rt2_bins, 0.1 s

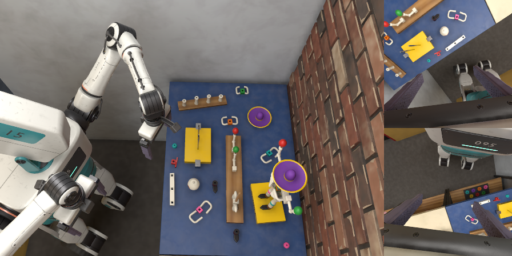R 298 -66 408, 0 0 -100, 0 100 0, 128. L 356 259 358, 0 0 -100, 0 -100 0, 128. Base. Camera 674 -143 1474, -19 40 -90, 90 44 1

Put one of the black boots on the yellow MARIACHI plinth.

0 128 128 128 128 128 128 0 128 128 128 128 128 128 0 128 128 123
